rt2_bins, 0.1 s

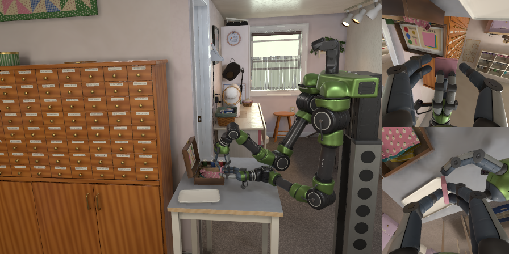R 579 -61 947, 0 0 -100, -94 34 0, 4, tips 0 -11 145, 12 10 147, -12 11 147. L 567 -60 920, 94 -35 0, 35 94 0, 53, tips 0 36 145, 12 -35 147, -12 -35 146. Base. Camera 444 1637 1595, 17 -96 -23, -99 -17 -4

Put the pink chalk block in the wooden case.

0 126 122 129 128 128 127 255 128 128 128 128 128 128 128 128 128 118 133 129 128 128 128 145 128 128 128 128 128 128 128 128 128 128 128 128
